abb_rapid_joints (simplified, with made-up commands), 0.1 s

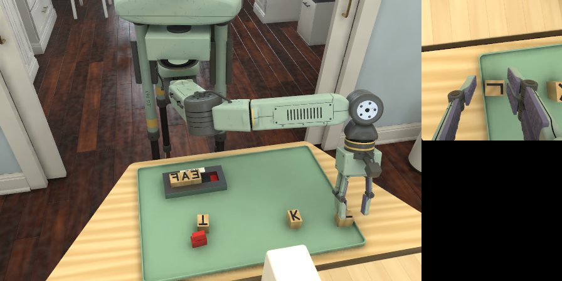R joints -10 110 -86 73 -95 95 78, 710 453 74, 39 3 -92, 8 -100 0, 48. Torso joints 565. Base. Camera 1259 126 750, -76 -2 -65, -2 100 0
MoveAbsJ [-10.4,110.1,-85.9,72.7,-94.8,95.0,77.7], v10, fine, tool0;
g_MoveTo 47.8;
Set_torso [564.8];
Set_base [0.0,0.0,0.0];

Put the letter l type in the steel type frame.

MoveAbsJ [-9.2,109.3,-86.2,74.8,-95.2,94.2,78.7], v100, fine, tool0;
Set_base [0.0,-0.1,0.0];
